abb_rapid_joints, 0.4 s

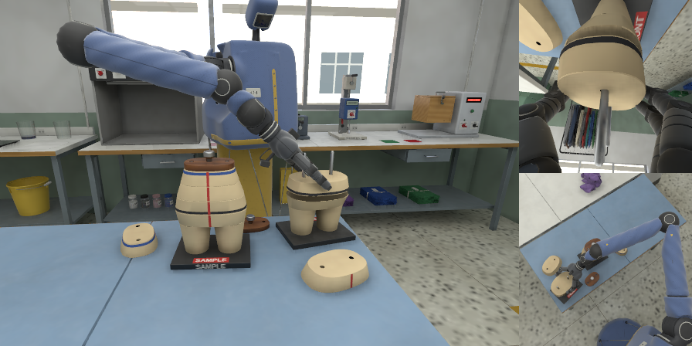R joints 103 52 -113 117 -29 9 -11, 738 -69 187, 18 70 -70, -98 22 -3, 114, tips 0 -72 177, 15 64 178, -15 66 178. Torso joints 681. Base. Camera 1450 -513 445, -90 34 -29, 35 94 0
MoveAbsJ [102.5,52.0,-113.3,116.9,-29.5,9.1,-10.7], vmax, fine, tool0;
g_MoveTo 114.2;
Set_thumb [0.0,-71.6,176.7];
Set_index [15.2,64.1,178.3];
Set_middle [-15.2,66.2,178.5];
Set_torso [680.8];
Set_base [0.0,0.0,0.0];

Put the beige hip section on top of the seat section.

MoveAbsJ [101.7,51.9,-113.8,116.7,-28.7,8.4,-11.5], vmax, fine, tool0;
g_MoveTo 99.4;
Set_thumb [0.0,-60.7,177.2];
Set_index [15.2,55.5,178.3];
Set_middle [-15.2,57.1,178.4];
Set_torso [679.4];
Set_base [0.1,-0.1,0.0];
